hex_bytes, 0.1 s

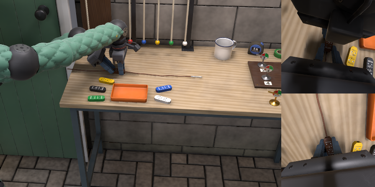R -86 962 1395, 6 100 0, -12 1 -99, 24. L -133 957 1401, 66 75 -7, -12 1 -99, 24. Camera 975, 0 62 79, 100 0 0

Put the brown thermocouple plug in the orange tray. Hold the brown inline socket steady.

800800800800800800FFF7E27FF7DC800800800FFF
